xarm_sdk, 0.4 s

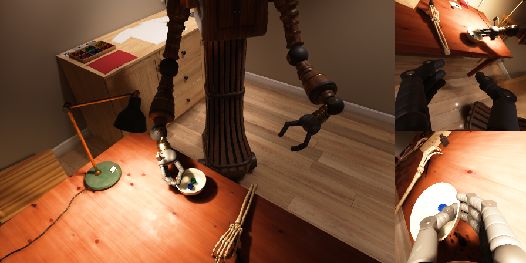R 685 -368 39, 79 23 -57, 0 -93 -37, 0, tips 0 -9 144, 23 2 144, 0 5 146, -23 3 145. L 637 125 157, 22 -84 -50, -83 -43 36, 59, tips 0 40 145, 23 -38 147, 0 -38 147, -23 -38 147. Camera 1412 -310 955, -75 5 -66, 12 99 -6
right.set_servo_cartesian([685.2, -368.4, 38.6, -147.0, -47.2, -25.4])
right.set_gripper_position(0)
right.move_thumb(0.0, -9.2, 143.8)
right.move_index(23.0, 1.7, 143.8)
right.move_middle(0.0, 5.5, 146.4)
right.move_ring(-23.0, 3.0, 145.5)
left.set_servo_cartesian([637.1, 124.7, 156.5, 144.2, -52.0, -32.7])
left.set_gripper_position(400)
left.move_thumb(0.0, 39.5, 145.1)
left.move_index(23.0, -37.7, 146.6)
left.move_middle(0.0, -37.5, 146.6)
left.move_ring(-23.0, -37.8, 146.6)

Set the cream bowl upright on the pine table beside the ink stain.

right.set_servo_cartesian([686.1, -369.2, 36.7, -146.7, -47.1, -25.5])
right.move_thumb(0.0, -10.3, 144.3)
right.move_index(23.0, 2.0, 144.0)
right.move_middle(0.0, 6.4, 146.9)
right.move_ring(-23.0, 4.1, 145.4)
left.set_servo_cartesian([637.1, 124.5, 156.6, 144.3, -51.9, -32.7])
left.set_gripper_position(403)
left.move_thumb(0.0, 40.0, 145.1)
left.move_index(23.0, -38.1, 146.6)
left.move_middle(0.0, -37.6, 146.5)
left.move_ring(-23.0, -38.1, 146.7)
